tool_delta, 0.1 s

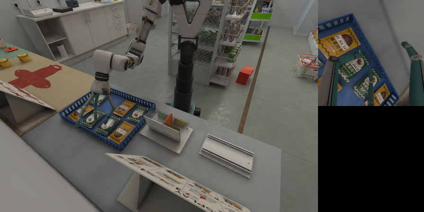R -315 533 482, -23 87 -44, -97 -24 3, 108, tips 0 -36 200, 95 55 195, -31 18 200. Base. Camera 617, -2 68 74, 100 3 0

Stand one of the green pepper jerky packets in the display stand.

R517509501506490500499t500501500i500500500m500500500 B500500500
